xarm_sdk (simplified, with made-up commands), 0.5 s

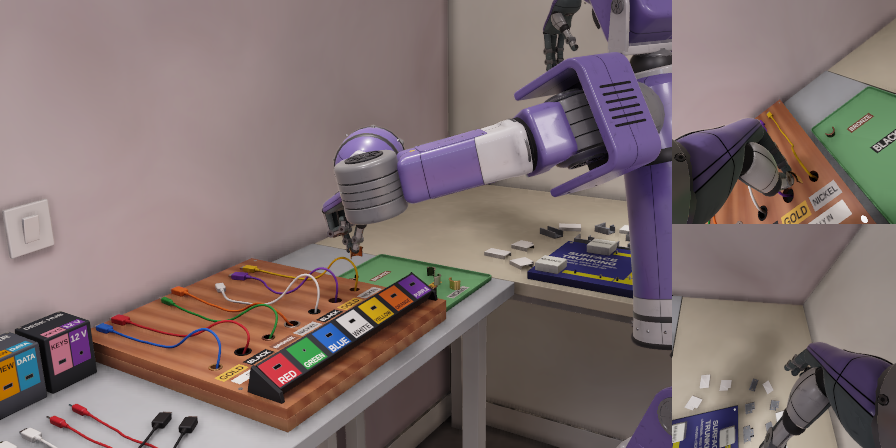R 561 -368 437, -44 18 -88, 83 -29 -47, 96, tips 15 -12 123, 21 106 124, 4 106 125, -13 107 122. L 486 299 139, -8 -3 -100, -95 -30 9, 0, tips 15 -39 124, 17 -53 126, 6 -44 66, -10 -41 59. Base. Camera -764 1141 645, 80 -52 -29, -55 -83 -5
right.set_servo_cartesian([561.3, -367.9, 437.1, -151.7, -1.2, 69.9])
right.set_gripper_position(850)
right.move_thumb(15.0, -12.1, 123.0)
right.move_index(21.1, 105.7, 124.2)
right.move_middle(4.0, 106.3, 125.3)
right.move_ring(-12.5, 106.7, 121.6)
left.set_servo_cartesian([486.3, 299.0, 139.0, 175.0, 0.0, -72.6])
left.set_gripper_position(0)
left.move_thumb(15.2, -39.3, 123.9)
left.move_index(17.0, -52.9, 125.8)
left.move_middle(6.1, -43.6, 66.1)
left.move_ring(-9.9, -41.3, 58.9)
base.move(0.0, 0.0, 0.0)

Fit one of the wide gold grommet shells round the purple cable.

right.set_servo_cartesian([561.6, -368.1, 436.5, -151.7, -1.1, 69.9])
right.move_thumb(14.9, -12.0, 123.1)
left.set_servo_cartesian([485.4, 375.6, 138.1, 174.4, 0.1, -66.6])
left.move_thumb(15.9, -45.9, 122.5)
left.move_index(17.8, -47.0, 123.9)
left.move_middle(6.1, -43.6, 66.0)
left.move_ring(-9.9, -41.4, 58.8)
base.move(0.2, 0.1, 0.0)
